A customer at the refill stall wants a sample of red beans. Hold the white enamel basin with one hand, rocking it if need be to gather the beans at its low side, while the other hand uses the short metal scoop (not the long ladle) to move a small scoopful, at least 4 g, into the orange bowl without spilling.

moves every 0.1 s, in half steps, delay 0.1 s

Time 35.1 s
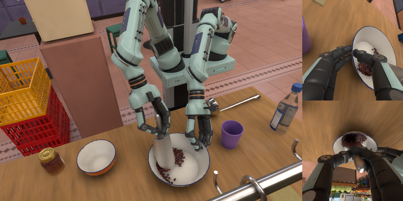C539 R494634370530588463577500563000t500491674i515504674m485510677e486546480 L531657368497570429426450455000t500510676i515492677m485491677e564582497

R501496502502506496500
R502494503501514492500
R502492506499522486500 L501500502500502500500e495498504
R503490508500528483500 L501500504e494496505
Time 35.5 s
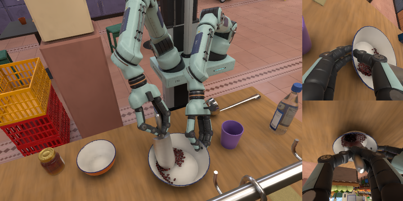C539 R494633370531586461583495556000t500492674i515503674m485509677e485545481 L531657368496570429426450455000t500510676i515492677m485491677e564582498

R508492511503530480500 L500500507500502500500e496494505
R515494514503530480500 L501500509500504503500e495490506
R517498517505530479500 L500500510e499488508
R517500520505530479500 L501500512500506500500e502486506
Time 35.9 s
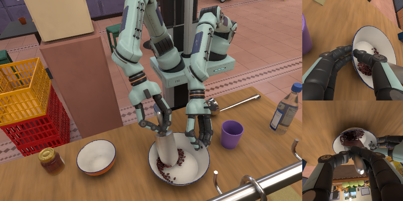C539 R497632373534583455592482536000t500492674i515503674m485509677e484542486 L531657370494570429425450457000t500510676i515492677m485491677e563580499

R520504520506530478500t500517491i500491496m500483492 L501500512500506500500
R522502521506532478500 L501500512500506500500
R521504522508532480500t500515493i500493498m500485494 L501500514500506500500
R521502522506530481500t500517491i500491496m500484492 L502500513500506500500
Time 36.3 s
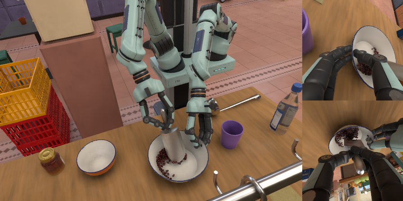C539 R500633376536580451593468516000t500493674i515503674m485508677e484539491 L531657372492570429423450460000t500510676i515492677m485491677e564577501

R518502522508530480500t500520489i500489495m500481491 L502500513500506500500
R517502520506530478500t500519490m500482491 L502500513501508502500
R509502516506530478500t500516492i500491496m500484493 L501500514501508502500
R502504513508528477500t500519490i500489495m500482492 L501500512500506500500
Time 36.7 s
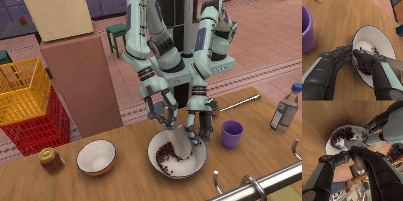C539 R504633381536576447587452490000t500493674i515503674m485507677e483537496 L532657375488570430421450464000t500510676i515492677m485491677e567574502

R497504510508528477500t500516492i500491496m500485493 L498500511500506500500
R494504509508528477500t500515492 L500500510500506500500
R495502511508526477500t500517491m500484492 L503500510
R494502512508526477500t500516492m500485493 L501500509501504502500
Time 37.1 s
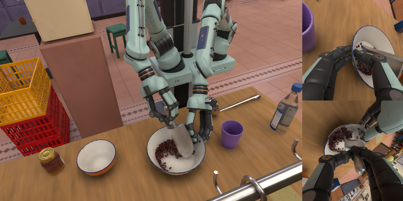C539 R503634383538573444574439470000t500493674i515503674m485507677e481537498 L532657377486570430420450466000t500511676i515492677m485491677e569571502

R494502512507528475500t500515492 L499500506
R495504511508528474500 L501500504500504500500
R495504511510528476500t500518490i500489495m500483491 L501500504
R495504511508528477500t500521488i500487494m500481490
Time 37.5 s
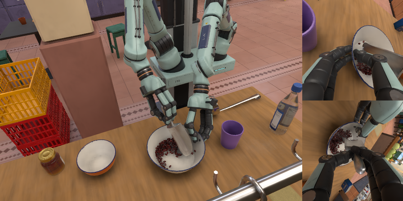C539 R502635385539571441556431455000t500493674i515503674m485507677e479536500 L531657378484570430419450468000t500511676i515492677m485491677e570570502

R497502510508526477500t500523486i500485493m500479489
R495502506510526476500
R492504503511524475500t500521488i500487494m500481490
R490506503511524475500i500486493m500480490
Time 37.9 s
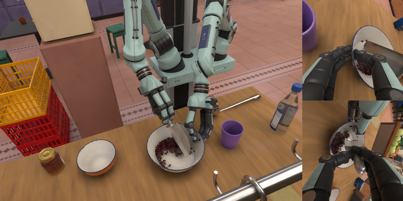C539 R501636386539568438533427441000t500493674i515503674m485506677e478536501 L531657379484570430419450468000t500511676i515492677m485491677e570570502

R490506503513524473500i500487494m500481491
R490504503513522473500m500481490
R490504503512522476500t500523487i500485493m500480490
R490506503512524476500t500521488i500487493m500481490
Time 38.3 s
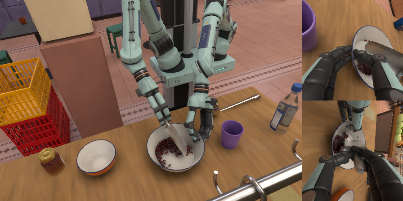C539 R499637387541566437508429430000t500493674i515503674m485506677e477537501 L532657379484570430419450468000t500511676i515492677m485491677e570570502

R491506504513524473500t500516492i500491496m500485493
R491506504513522473500
R490506503513522473500t500519490i500488495m500483492
R488508504513522473500t500522487i500486493m500481490
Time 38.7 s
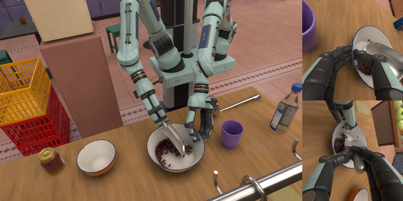C539 R497638387542565437483437424000t500493674i515503675m485506677e476537500 L532657379484570430419450468000t500510676i515492677m485491677e570570502

R487508502514520475500t500523486i500485492m500479489
R484506502516518474500t500524486 Li500520490m500524487
R484506502514518472500t500522488i500486494m500481491
R482506503514520472500t500522487i500486493m500481490
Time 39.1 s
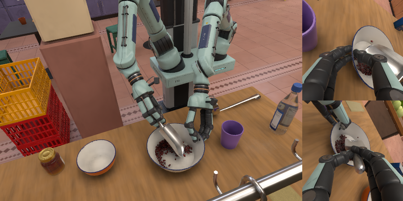C539 R494640388545563437461451422000t500493674i515503675m485506677e476538497 L532657378484570430419450468000t500511676i515492677m485491677e570570502

R482506503514520472500t500523486i500485492m500480489
R482508503516518471500m500479489
R484510505514516472500
R485510503513516473500
